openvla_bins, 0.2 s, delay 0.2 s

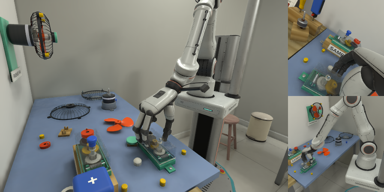R 42 159 551, -6 98 20, -87 5 -49, 61, tips 21 25 176, 35 107 178, 9 108 177, -15 61 80, -31 60 72. Base. Camera 1176, 4 -96 -29

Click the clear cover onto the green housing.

129 132 129 128 128 128 87 128 128 128 128 128 128 128 128 128 128 128 128 128 128 128 128 128 128
